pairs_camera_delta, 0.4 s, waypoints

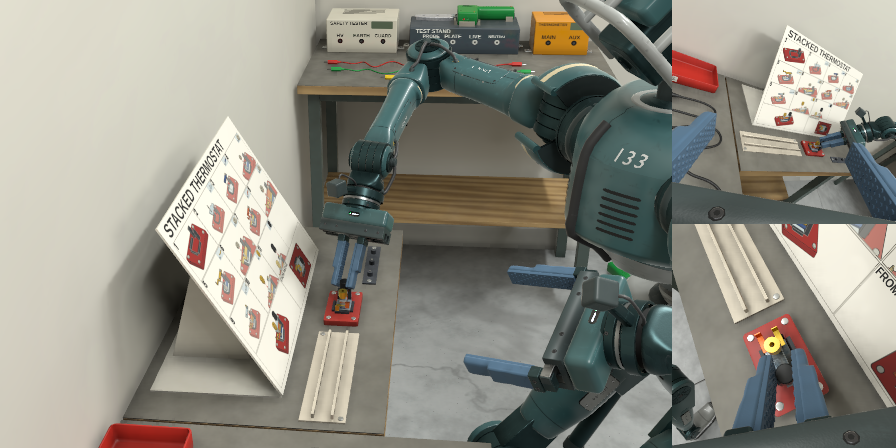R 13 92 1357, -22 96 -17, -93 -15 33, 15. L 170 98 859, -77 -5 63, 48 -71 53, 110. Base. Camera 754, -2 -89 -46

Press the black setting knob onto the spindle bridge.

R: position x=+1 y=+2 z=+2 grip=+15 | L: position x=+0 y=+0 z=+0
